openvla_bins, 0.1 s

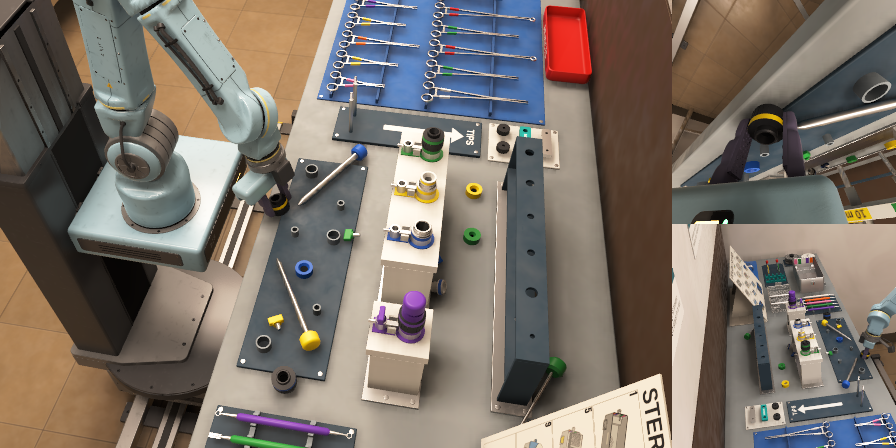R -97 -52 1203, 25 65 72, 63 -67 39, 34. Base. Camera 917, 0 -63 -77

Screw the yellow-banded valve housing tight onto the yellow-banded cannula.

128 127 127 127 127 127 0 128 128 128
